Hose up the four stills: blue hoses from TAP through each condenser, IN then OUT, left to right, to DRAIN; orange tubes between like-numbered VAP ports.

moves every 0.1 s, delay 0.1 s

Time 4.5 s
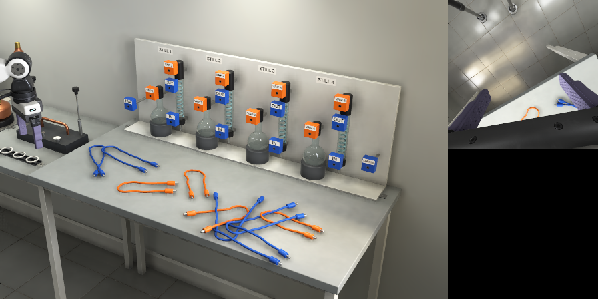C526 R358678634500600500437500578110e274641608

hold
R500497500
R500491500e500491500
R500483500e500482500
R500476500e500477500
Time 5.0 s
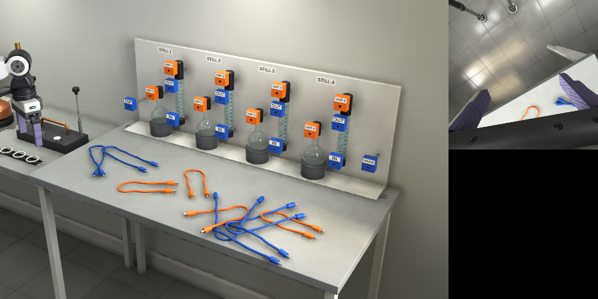C526 R358675635500600500437500578110e274639608

R500474500e501477500
R500478500e500479500
R500480500e500480500
R500484500e499482500
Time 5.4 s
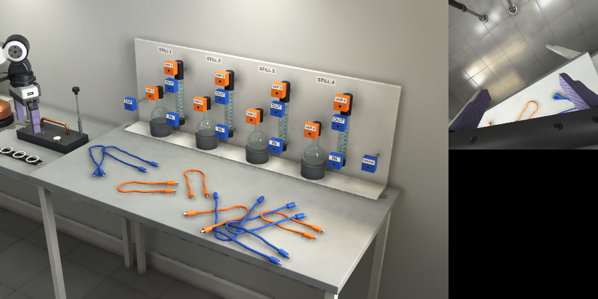C526 R358665635500600500437500578110e275629608

R500491500e499487500
hold
hold
hold
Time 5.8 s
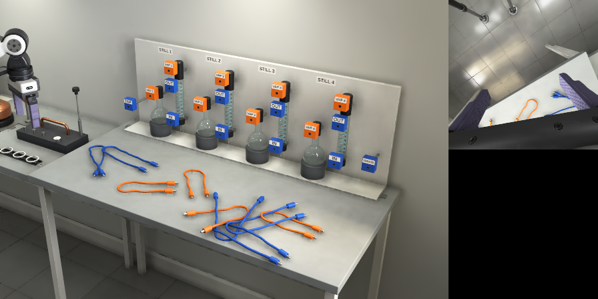C526 R358662635500600500437500578110e274624608

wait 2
R500500499
R502501498499499499500
R506502495497498497500
R510503491494496495500e500501501
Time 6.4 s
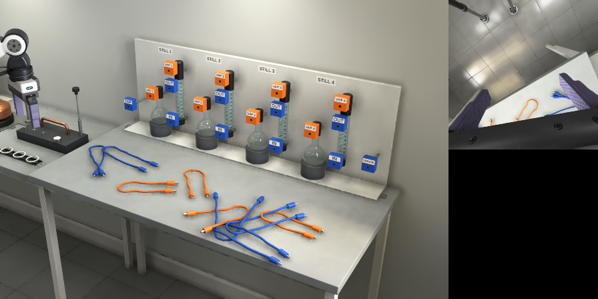C526 R358662634500600499437501578110e274624608

R513504488492495494500e501500501
R516504485490493493500e500502501
R520504481487491491500e500505502
R523502478484489490500e499505502
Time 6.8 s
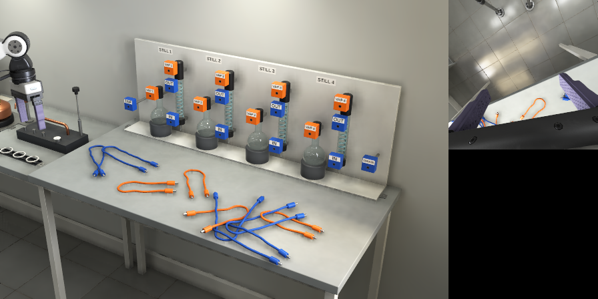C526 R364663629509599489432515572110e274625609

R526499475482488490500e500506504
R528496473479485490500e500506503
R531492473475483490500e499507503
R533487473472481490500e499508503
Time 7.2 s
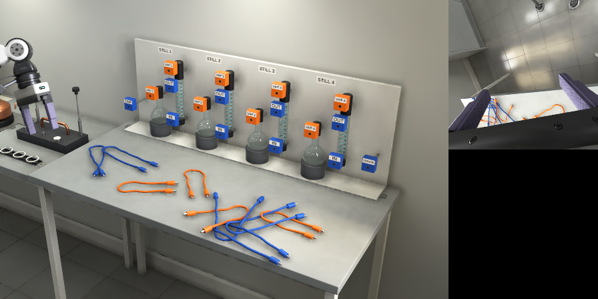C526 R375663619528590467424542550110e274627610

R535481475469479491500e499510504
R535475479465477493500e500510504
R535470485460476495500e500509504
R535467492457475497500e500510504
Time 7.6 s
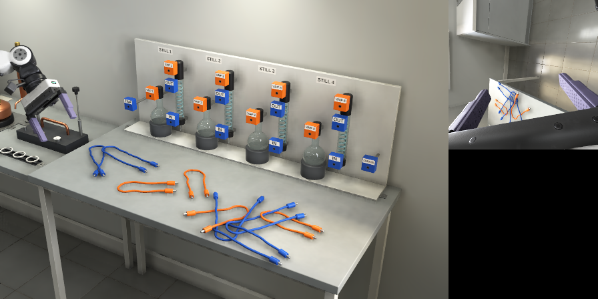C526 R390656608553564444423564500110e275630612

R534465502453474500500e499511504
R532465512449474502500e500512504
R530468524446475504500e500513505
R528474535443476506500e500514505
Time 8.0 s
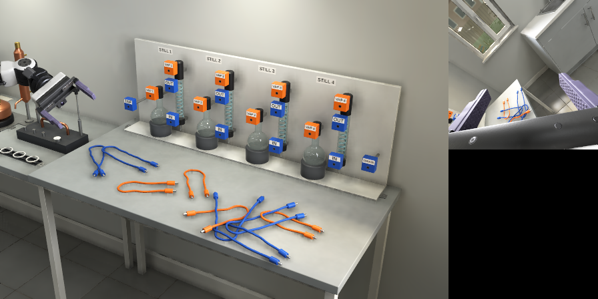C526 R405641609577520439437540434110e275634614

R525483545440477508500e499513504
R521496552437478510500e500514504
R518511557434479512500e500514504
R514527557432480513500e501515504
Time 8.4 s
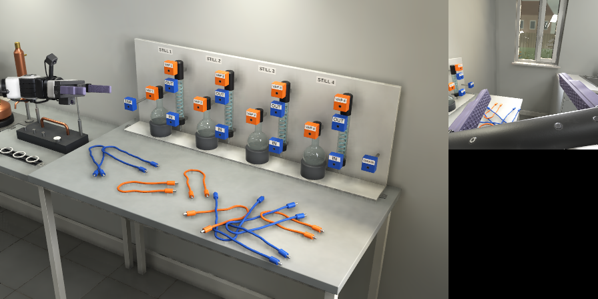C526 R415633627594487468465461415110e275639616

R509544554431481513500e500514503
R505558546430482514500e502514504
R500571534430484515500
R496581520430484516500
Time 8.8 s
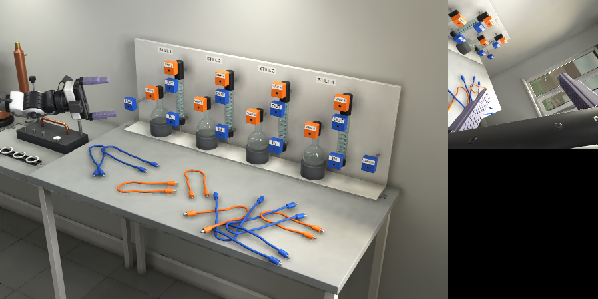C526 R419651650599494508495401489110e276645618

R494581506436484519500e503515505
R494563498456488521500e506513507
R496538499480493523500e508507510
R496520504495496523500e510501512
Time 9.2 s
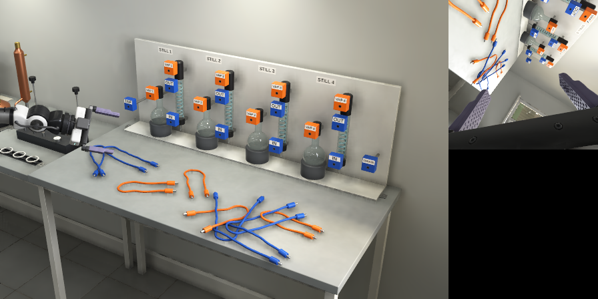C526 R418683655593533519510430571110e277650620

R493512507501496522500e512500512
R490509508502496521500e511499511
R487506508501496520500e513499511
R485503508501495519500e510501510
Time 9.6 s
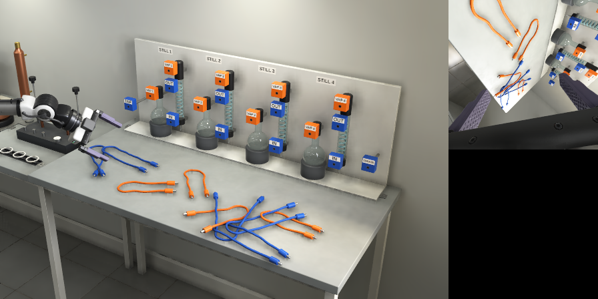C526 R415690657576561522527440575110e282651625

R483501508502494518500e511503510
R482499507501494516500e509502508
R482497506498492514500e509504508
R482495503493487510500e508509508
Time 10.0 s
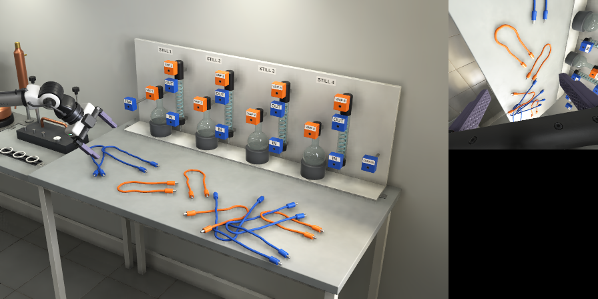C526 R408690660556578528536447577110e287652629

R483494500487482504500e505514504
R484495497482479500500e504518502
R486495495481479499500e502518501
R488496494483481499500e503518501
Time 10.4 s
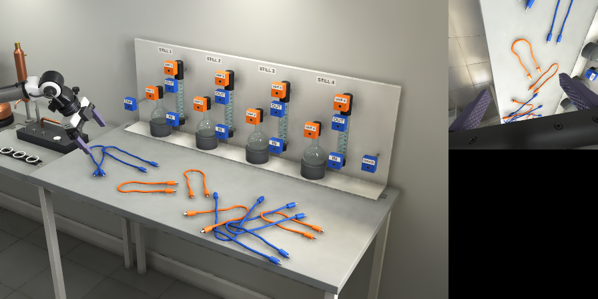C526 R400688660543587524518466592110e289658631

R489497494485484499500e502516500
R490497494487487500500e501515500
R491497495489489500500e503512500
R493498496491491500500e503509500
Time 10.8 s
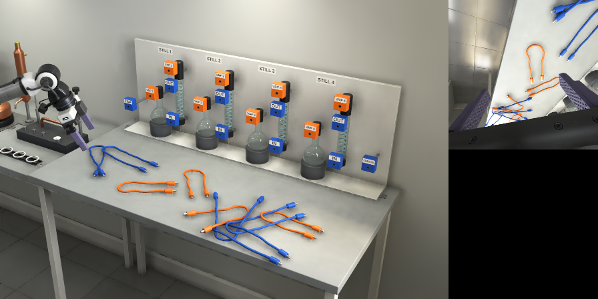C526 R395686657539591513494488599110e290665631

R494499497493493500500e500507499
R496499498495496500500e501504500
R498499499498498500500e501502500
hold
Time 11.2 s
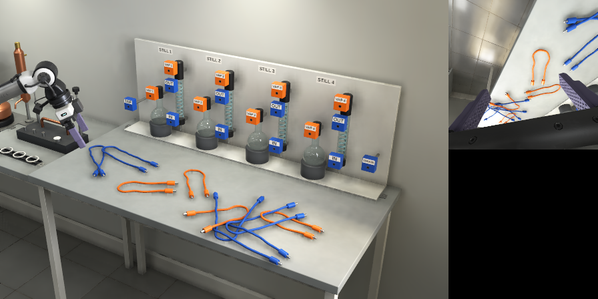C526 R393685656539592507483499599110e290668631

hold
hold
B501499501
B506497504
B514492508
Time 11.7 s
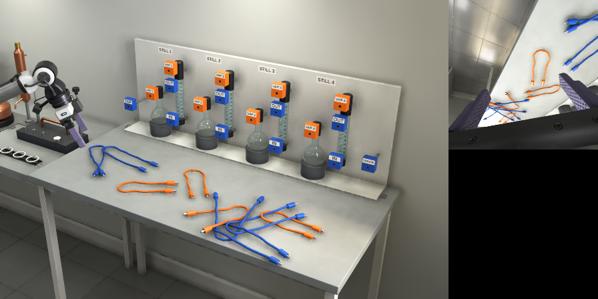C526 R393685656539592507482500598110e291668630

B523487514
B531482520
B539477524
B546474528
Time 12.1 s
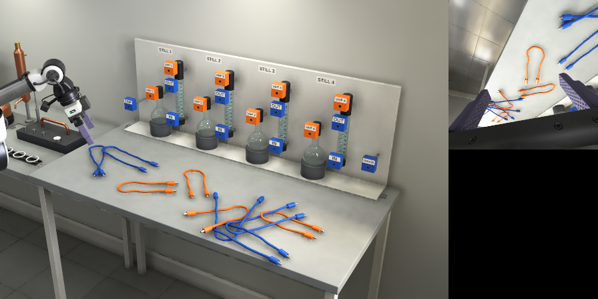C526 R398685662538592509478500598110e296668632

B551471532
B555469534
B558468536
B559468537
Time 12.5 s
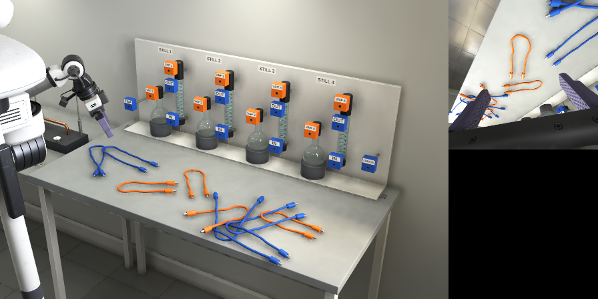C526 R410685676537592513468500595110e311668636

B559467537
B558468536
B556469535
B551471532
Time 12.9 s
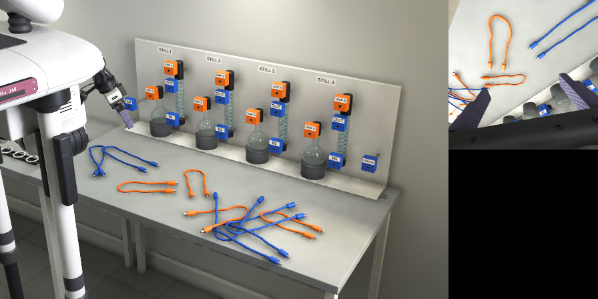C526 R421685693535592517458500591110e327668642

B546474529
B540478525
B533482520
B524486515
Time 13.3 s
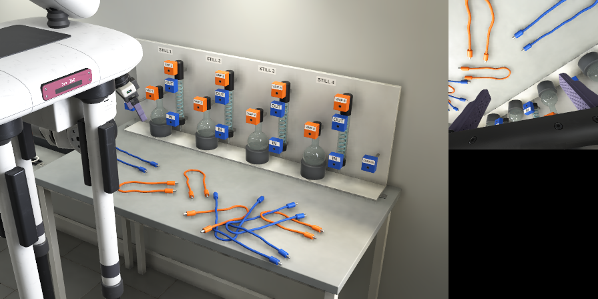C526 R428685707534592520451500587110e339668648

B515490510
B507495505
hold
hold
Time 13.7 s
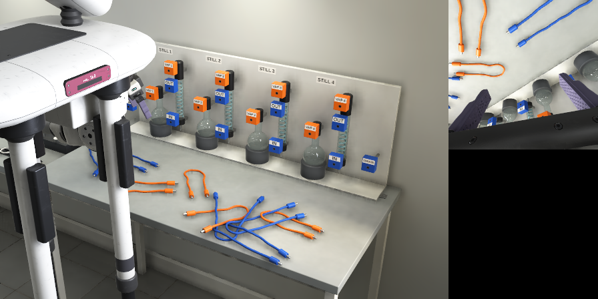C526 R430685711533592521448500586110e344668651

hold
hold
R500500500499500500500
R500500500
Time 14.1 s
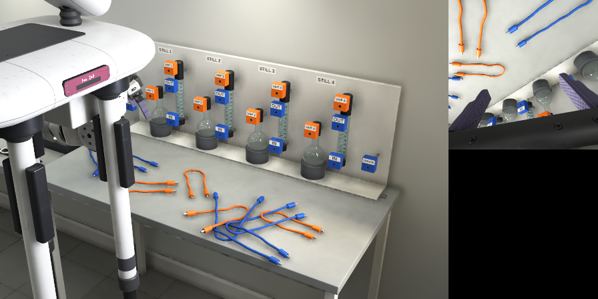C526 R430685711533592520448500586110e344668651

R500500500500500500500
hold
hold
R502507502500505500460
R504514503500511499460
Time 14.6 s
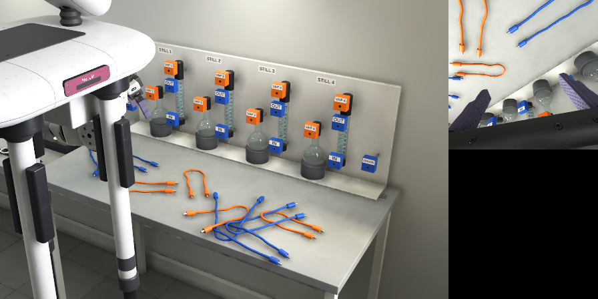C526 R430686711534592520449500586110e344668651

R505519505500516499460
R505522506500518499500
R506524506500519499500
R507524506501519499460
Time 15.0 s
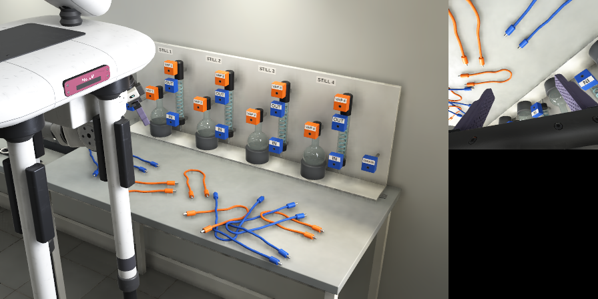C526 R432694713539592511471501596090e346674652

R506524506501519499460e507511505
R506523505500519499462e508508507
R506523505500519499500e509509508
R505524505500519499500e510510508
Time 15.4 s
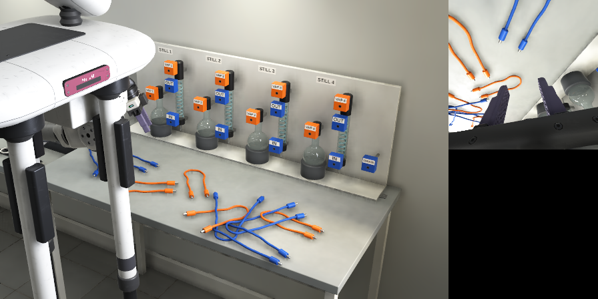C526 R435705716542591500500500600040e350680655

R504525504500519499500e510509508
R503524504500519499500
R503524503499519499500
R503524503499519499500
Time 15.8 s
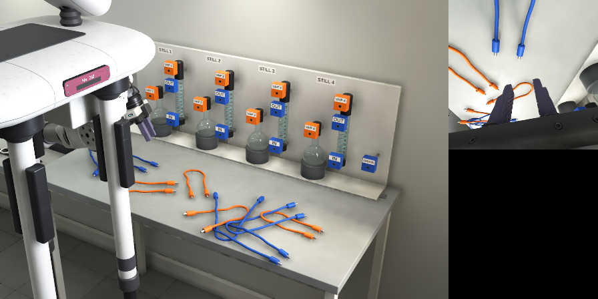C526 R436715718541590487529500596032e354684659

R502525502500520499500
R500524501500519499500
R500521500500516499500
R500517500500513500500
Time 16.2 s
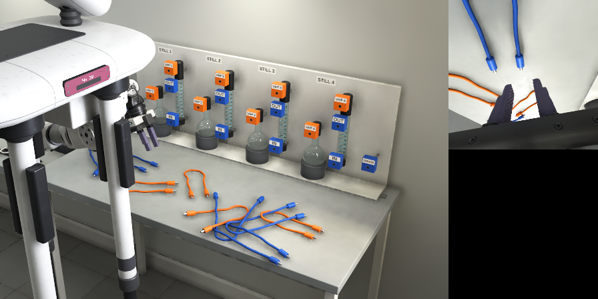C526 R437726718538589475555500584032e359687663

R500509500500507500500
hold
R500500500500500500500
hold
R500502500e499497501
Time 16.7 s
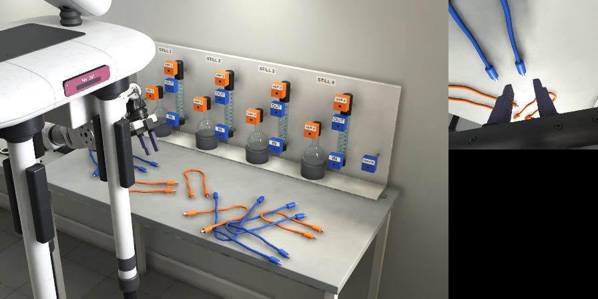C526 R437729718535589472562500578032e362688664

R500509500
R500517500
R500522500
R500523499
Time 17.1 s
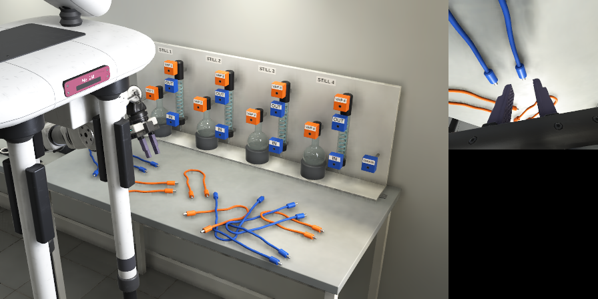C526 R437733718535589472562500578032e362689664

R500520499
R500515500501500501500
R500508500
hold
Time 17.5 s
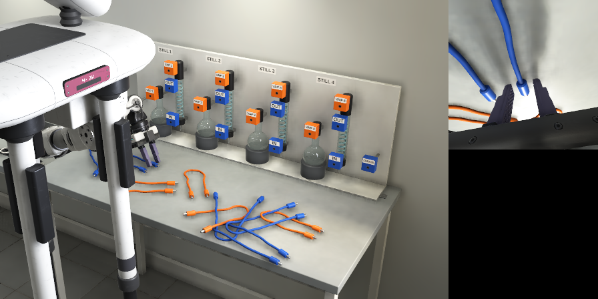C526 R437742718535589472562500578032e363693663

R500502500500500500468
hold
hold
hold
hold
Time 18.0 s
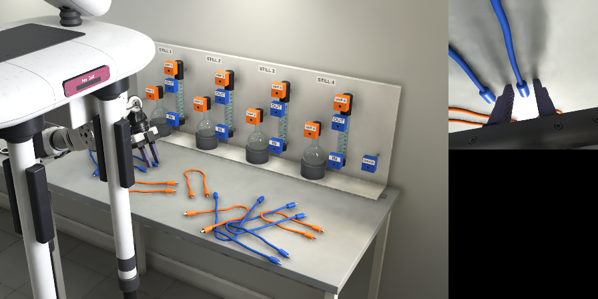C526 R437742718535590473562499578025e363694662

hold
hold
hold
R500487499500500502500e498490504
R500470499501500503500e495481506
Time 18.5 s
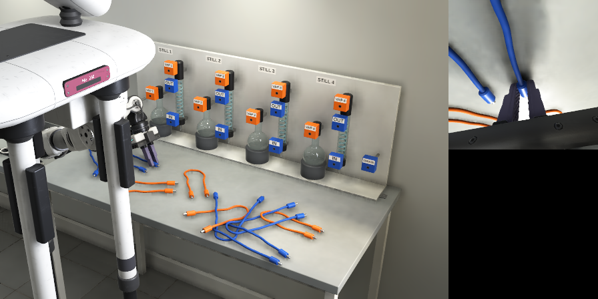C526 R437742719535590473562499578014e363693662

R500455500503500504500e494475508
R500448501504500504500e495472510
R500445501504500505500e496469511
R500444500503500505500e498468511
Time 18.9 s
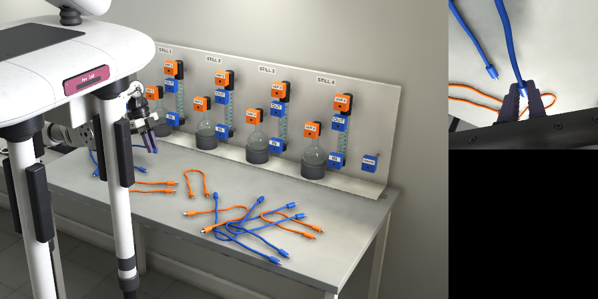C526 R437725718530592477562500579014e360684666

R500444500503500505500e497457511
R499444500504500505500e496449509
R500444500504500505500e500450508
R500445500503500504500
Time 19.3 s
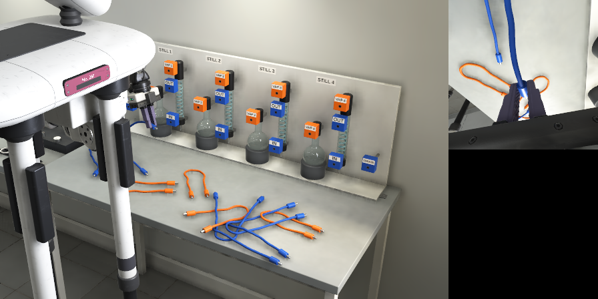C526 R437700718523596482562500579014e359665670

R500445501503500504500e504445503
R499445501504500505500e504431497
R499444500504499505500e506442495
R499446501504497504500e509458497
